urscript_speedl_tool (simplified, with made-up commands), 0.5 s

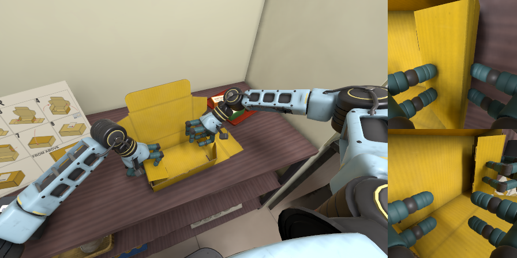R -8 486 383, -68 67 -29, -62 -74 -27, 40, tips 19 -28 113, 19 28 112, -19 28 113, -19 -28 112. L -158 528 304, 28 95 13, -85 31 -42, 34, tips 18 26 111, 19 -24 108, -19 -26 111, -19 26 112. Base. Camera 574, 0 74 68, 100 0 0

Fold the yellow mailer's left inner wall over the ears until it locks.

right: speedl(in_tool([-0.001, -0.002, 0.002, 0.01, 0.01, 0.00]), a=5)
right: rq_move(164)
right: set_thumb([0.000, 0.000, 0.000])
right: set_index([0.000, 0.000, 0.000])
right: set_middle([0.000, 0.000, 0.000])
right: set_ring([0.000, 0.000, 0.000])
left: speedl(in_tool([0.041, -0.009, -0.032, 0.36, -0.10, 0.04]), a=5)
left: rq_move(169)
left: set_thumb([0.000, 0.010, 0.007])
left: set_index([0.000, -0.013, 0.005])
left: set_middle([0.000, -0.013, 0.006])
left: set_ring([0.000, 0.015, 0.010])
set_base([0.000, 0.000, 0.000])
